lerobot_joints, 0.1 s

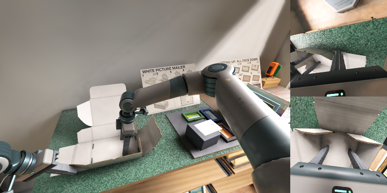R joints 96 25 -110 102 94 -62 -14, 582 -48 16, 0 16 -99, -100 3 0, 81. L joints 60 60 -70 129 76 -62 64, 504 171 33, 20 -50 -84, 8 87 -49, 0. Torso joints 647. Base. Camera 137 -25 575, 81 -25 -53, -29 -96 0
{"right_j1.pos": 96.5, "right_j2.pos": 25.1, "right_j3.pos": -110.2, "right_j4.pos": 102.3, "right_j5.pos": 94.4, "right_j6.pos": -62.4, "right_j7.pos": -13.6, "right_grip.pos": 63, "left_j1.pos": 60.4, "left_j2.pos": 59.7, "left_j3.pos": -69.7, "left_j4.pos": 129.2, "left_j5.pos": 76.1, "left_j6.pos": -62.1, "left_j7.pos": 64.4, "left_grip.pos": 0, "t1.pos": 646.8, "forward.pos": 0.0, "left.pos": 0.0, "turn_left.pos": 0.0}

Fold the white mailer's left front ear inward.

{"right_j1.pos": 95.6, "right_j2.pos": 25.0, "right_j3.pos": -110.6, "right_j4.pos": 102.0, "right_j5.pos": 93.8, "right_j6.pos": -61.7, "right_j7.pos": -13.5, "right_grip.pos": 63, "left_j1.pos": 65.0, "left_j2.pos": 53.3, "left_j3.pos": -69.1, "left_j4.pos": 121.1, "left_j5.pos": 83.6, "left_j6.pos": -67.2, "left_j7.pos": 61.8, "left_grip.pos": 0, "t1.pos": 645.8, "forward.pos": 0.0, "left.pos": 0.0, "turn_left.pos": 0.0}
